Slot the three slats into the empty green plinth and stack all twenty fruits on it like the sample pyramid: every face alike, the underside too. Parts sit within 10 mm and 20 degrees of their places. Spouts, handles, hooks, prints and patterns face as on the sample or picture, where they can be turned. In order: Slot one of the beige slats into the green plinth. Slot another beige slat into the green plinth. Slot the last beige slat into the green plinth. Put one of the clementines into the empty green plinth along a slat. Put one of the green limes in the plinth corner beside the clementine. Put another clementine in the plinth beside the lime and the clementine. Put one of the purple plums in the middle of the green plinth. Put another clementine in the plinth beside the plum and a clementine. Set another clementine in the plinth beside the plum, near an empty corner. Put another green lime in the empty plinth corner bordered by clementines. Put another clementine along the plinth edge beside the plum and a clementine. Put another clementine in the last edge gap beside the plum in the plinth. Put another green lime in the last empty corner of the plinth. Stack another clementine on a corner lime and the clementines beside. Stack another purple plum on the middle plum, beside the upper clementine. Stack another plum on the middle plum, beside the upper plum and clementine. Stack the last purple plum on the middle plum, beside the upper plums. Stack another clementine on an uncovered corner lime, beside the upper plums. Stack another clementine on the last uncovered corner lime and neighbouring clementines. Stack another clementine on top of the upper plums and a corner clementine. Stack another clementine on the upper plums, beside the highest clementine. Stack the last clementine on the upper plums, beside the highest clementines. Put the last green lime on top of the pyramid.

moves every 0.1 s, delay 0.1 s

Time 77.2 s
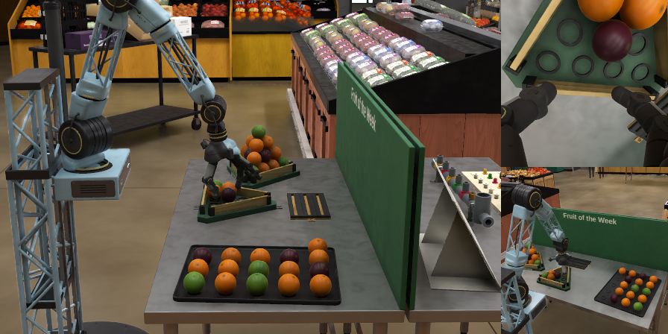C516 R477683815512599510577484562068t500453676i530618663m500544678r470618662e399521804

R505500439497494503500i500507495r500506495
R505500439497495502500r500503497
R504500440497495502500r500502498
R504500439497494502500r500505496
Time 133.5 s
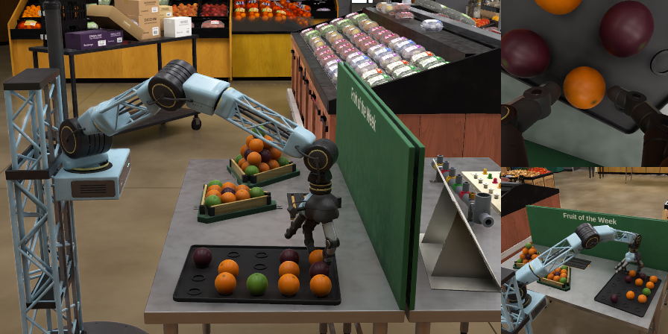C516 R544696709500600500456500590056t500459676i530624658m500538678r470624657e443583749

R499505499500500500500t500505500m500499500
Rt500502499m500496499
R500503500t500504499i500498502m500491498r500498502
Rt500505499i500493506m500489498r500493506
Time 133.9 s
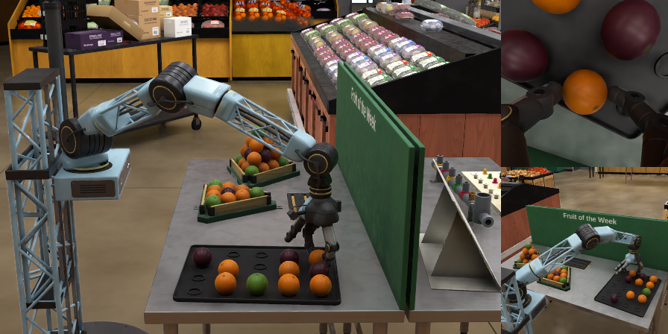C516 R544698709500600500456500590052t500461676i530624658m500537678r470624658e444585748

Ri500490508r500491508
Ri500491507r500491507
R499500499i500492506r500491507
R499495500i500492505r500494505
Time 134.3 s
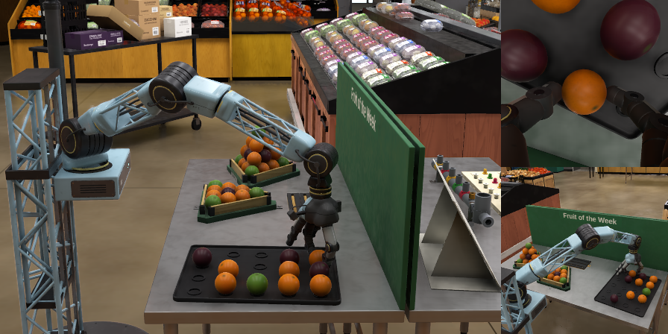C516 R544698709500600500456500590051t500461676i530613666m500536678r470611668e444585748

R498487502i500492505r500497502
R497477506i500493504
R491472517t500506499i500493504r500497502
R483473531500501500500i500493504
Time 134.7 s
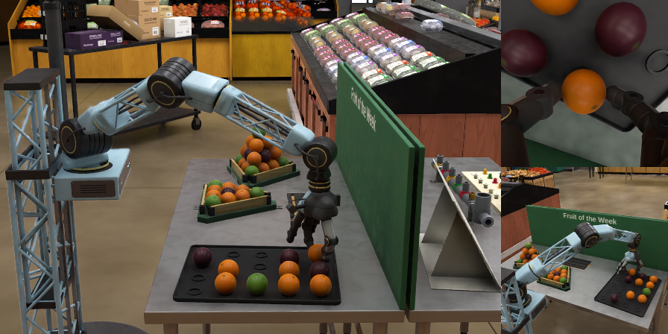C516 R542691712500600500456500590051t500461676i530604672m500535678r470608670e441579750

R476479543500502500500
R473484550500503501500i500496502e478458517
R472490552501504501500e480462519
R472493552501505501500e482465522
